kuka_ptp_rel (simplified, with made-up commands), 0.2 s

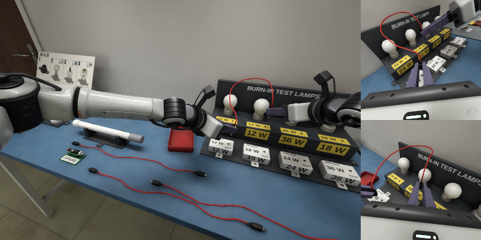R joints 104 44 -112 84 -110 23 37, 732 -191 154, 79 34 -51, 40 -92 0, 12. L joints 99 26 -109 89 -119 20 43, 644 -48 116, 59 -63 -51, -73 -68 0, 12. Torso joints 264. Base. Camera 157 20 453, 81 19 -55, 22 -97 0

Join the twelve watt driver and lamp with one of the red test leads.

R: PTP_REL {A1 -1.92, A2 -0.75, A3 0.50, A4 -1.11, A5 -2.59, A6 -0.94, A7 1.81}
R: GRIP(0.1)
L: PTP_REL {A1 -2.39, A2 -0.23, A3 1.07, A4 -0.70, A5 -3.01, A6 0.00, A7 1.19}
L: GRIP(0.0)
